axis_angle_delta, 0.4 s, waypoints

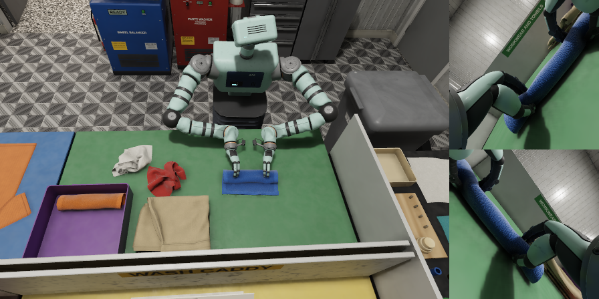R 577 -53 824, 60 0 -80, 79 15 59, 29, tips 14 21 103, 18 61 105, 3 65 105. L 576 97 824, 59 0 -81, -79 17 -58, 27, tips 13 -23 103, 17 -61 105, 3 -64 105. Base. Camera 1237 -173 1953, -58 5 -81, 2 100 5

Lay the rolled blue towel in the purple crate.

right position: 0.5 0.0 0.1; rotation: 0.01 -1.00 0.01 5.7; gripper: 0.5; thumb: 0.0 0.7 -0.1; index: 0.0 -0.7 -0.1; middle: 0.0 -0.6 0.0
left position: 0.6 0.0 0.1; rotation: -0.03 -1.00 0.00 5.8; gripper: 0.5; thumb: 0.0 -0.6 -0.1; index: 0.0 0.6 -0.1; middle: 0.0 0.6 0.0
